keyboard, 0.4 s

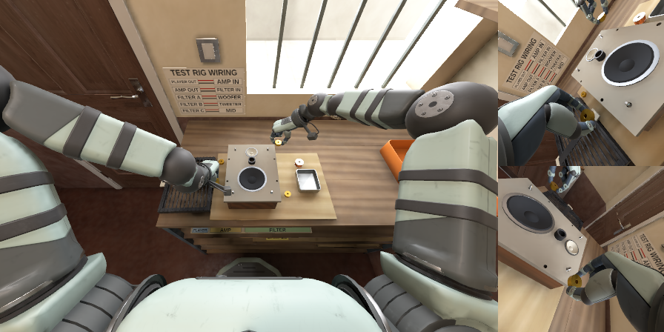R 116 484 451, 0 100 0, -97 0 23, 11, tips 13 24 104, 13 56 105, 6 38 53, -9 36 47. L -114 491 281, -1 100 -1, -10 -1 -99, 10, tips 12 -23 104, 13 -55 105, 5 -37 53, -9 -37 47. Base. Head 0 55. Camera 637, 0 82 57, 100 0 0

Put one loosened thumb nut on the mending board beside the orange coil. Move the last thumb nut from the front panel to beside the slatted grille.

R> d29 f10 w3 e35 x11 L> a11 f62 w4 e6 x10
